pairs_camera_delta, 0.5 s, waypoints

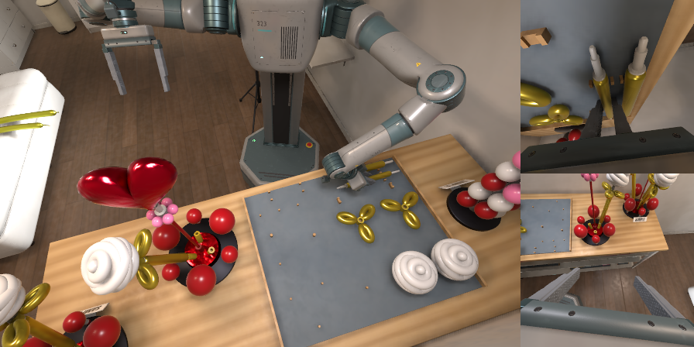R -360 -263 755, 7 87 48, -100 6 4, 128. L 432 21 961, 73 18 66, -27 -82 51, 21. Base. Camera 882, -6 -52 -85

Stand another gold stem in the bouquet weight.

R: grip=+1 | L: position x=-31 y=-23 z=-64 rotation rx=-3.4 ry=-7.8 rz=+1.5 grip=-3 | base forward=+0 left=+0 turn_left=+0.0
